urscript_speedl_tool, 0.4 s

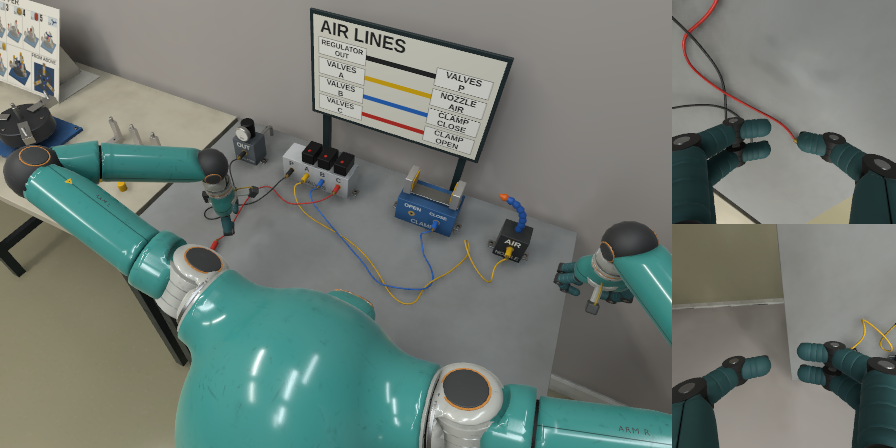R 507 751 466, 24 94 23, -87 10 48, 23, tips 0 -20 129, 12 19 131, -12 20 131. L -246 864 739, 0 98 22, 11 22 -97, 22, tips 0 20 129, 12 -19 130, -12 -19 131. Base. Camera 943, 1 76 64, 100 -2 0

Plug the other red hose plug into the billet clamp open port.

speedl(in_tool([0.000, 0.000, 0.000, 0.00, 0.00, 0.00]), a=5) # right
rq_move(209) # right
set_thumb([0.000, 0.000, 0.000]) # right
set_index([0.000, 0.000, 0.000]) # right
set_middle([0.000, 0.000, 0.000]) # right
speedl(in_tool([-0.057, 0.031, 0.010, -0.15, -0.08, -1.18]), a=5) # left
rq_move(210) # left
set_thumb([0.000, 0.000, 0.000]) # left
set_index([0.000, 0.000, 0.000]) # left
set_middle([0.000, 0.000, 0.000]) # left
set_base([0.000, 0.000, 0.000])
